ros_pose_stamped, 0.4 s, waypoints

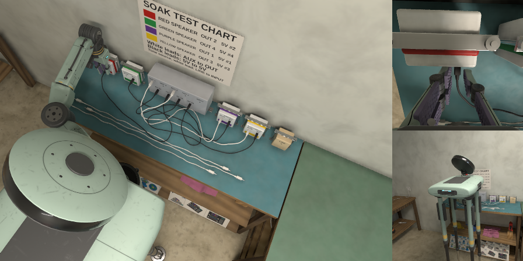R 698 426 64, 4 0 -100, 4 -100 0, 20. Base. Camera 87 -270 1225, 41 13 -90, 44 -90 7
pose: {position: {x: 0.6982, y: 0.4263, z: 0.0645}, orientation: {x: -1.000, y: -0.019, z: -0.018, w: 0.002}}
gripper: {position: 0.0200}
base: {forward: 0.0000, left: 0.0000, turn_left: 0.000}

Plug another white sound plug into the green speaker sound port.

pose: {position: {x: 0.6912, y: 0.4262, z: 0.0806}, orientation: {x: -1.000, y: -0.019, z: -0.018, w: 0.001}}
gripper: {position: 0.0519}
